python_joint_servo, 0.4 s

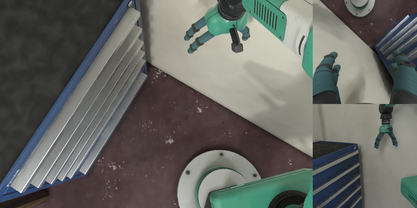R joints -8 30 94 0 56 -82, 554 67 249, 0 0 -100, 0 100 0, 126, tips 18 -74 147, 18 74 147, -18 74 147, -18 -74 147. Torso joints 758. Camera 298 293 964, 17 -4 -99, -24 -97 0
arm.servo_j([-0.135, 0.526, 1.633, 0.000, 0.983, -1.436])
arm.gripper.move(0.126)
arm.move_thumb(0.018, -0.074, 0.147)
arm.move_index(0.018, 0.074, 0.147)
arm.move_middle(-0.018, 0.074, 0.147)
arm.move_ring(-0.018, -0.074, 0.147)
torso.move(0.758)

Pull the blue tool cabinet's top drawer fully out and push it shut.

arm.servo_j([-0.135, 0.524, 1.630, 0.000, 0.988, -1.436])
torso.move(0.716)
